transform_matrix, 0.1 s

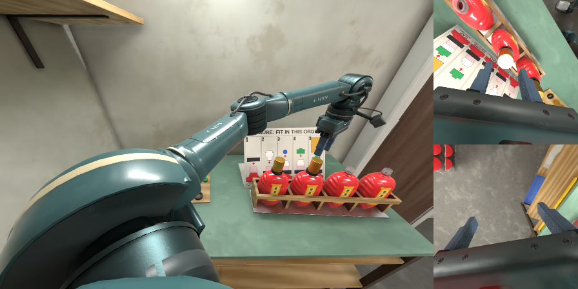R 377 -298 343, 0 0 -100, 0 100 0, 110. L 620 212 300, 0 0 -100, -100 2 0, 48. Base. Head 56 32. Camera 79 74 587, 47 70 -54, 83 -56 0
right matrix: -1.000 0.002 0.001 0.377 0.002 1.000 -0.001 -0.298 -0.001 -0.001 -1.000 0.343; gripper: 0.110
left matrix: -0.018 -1.000 0.002 0.620 -1.000 0.018 -0.002 0.212 0.002 -0.002 -1.000 0.300; gripper: 0.048
base: 0.000 0.000 0.000
head: 0.977 0.566

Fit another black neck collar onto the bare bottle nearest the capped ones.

right matrix: -1.000 0.002 0.001 0.377 0.002 1.000 -0.001 -0.299 -0.001 -0.001 -1.000 0.343
left matrix: -0.018 -1.000 0.002 0.620 -1.000 0.018 -0.001 0.212 0.001 -0.003 -1.000 0.300
base: 0.004 -0.003 0.000
